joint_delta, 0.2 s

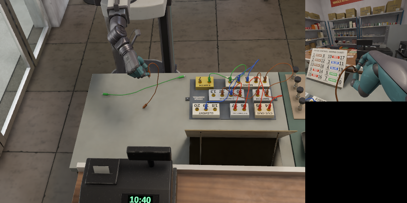R joints -8 91 18 46 -40 -4, 676 225 295, 14 70 -70, 98 1 21, 0, tips 17 38 104, 21 58 104, 7 33 70, -8 29 64, -17 31 56. Torso joints 696. Base. Camera 1809 494 1484, -63 -15 -76, -13 99 -9

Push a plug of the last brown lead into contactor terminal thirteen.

R461482500498495506501t502513492i500490495m500500500r500500499l501500500 B500500500
